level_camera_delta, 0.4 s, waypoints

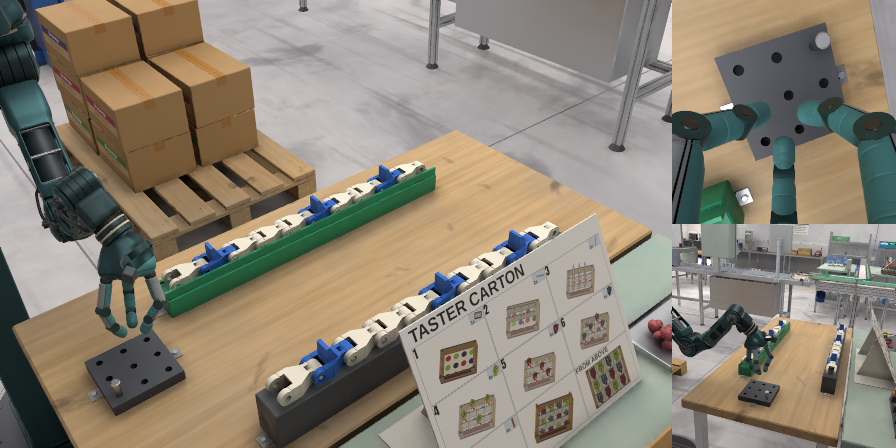R -375 819 841, -2 94 -35, -99 4 16, 26, tips 0 -21 152, 18 11 152, -18 11 152. Base. Camera 921, -2 59 81, 100 4 0

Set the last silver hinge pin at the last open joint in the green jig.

R480516415541530493501t500500500i500500500m500500500 B500500500
